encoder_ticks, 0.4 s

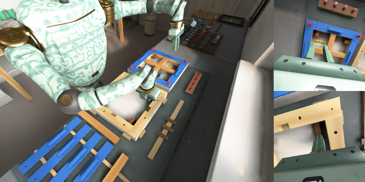R joints 77 9 -67 75 103 -108 5, 550 16 34, 0 24 -97, 100 -1 0, 0. L joints 96 67 -74 105 120 -112 73, 523 365 164, 22 0 -98, -1 -100 0, 26. Torso joints 255. Base. Camera 721 -348 562, -37 54 -76, 82 57 1
2928,2147,1283,2906,3220,820,2105,0,3144,2812,1206,3247,3412,776,2882,26,255,0,0,2048

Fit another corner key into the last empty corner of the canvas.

2927,2128,1284,2895,3214,834,2102,0,3141,2814,1208,3244,3411,780,2876,26,255,0,0,2049
